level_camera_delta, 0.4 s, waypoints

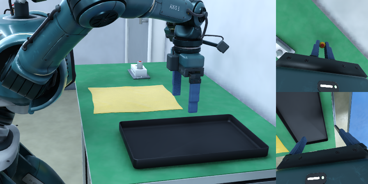R 121 307 830, 1 100 0, 22 0 -98, 110. L 207 341 1524, 35 88 33, 69 0 -73, 17. Base. Camera 487, 1 33 94, 100 -2 0

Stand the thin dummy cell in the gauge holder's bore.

R500500500 L376500584500500500483 B500500500
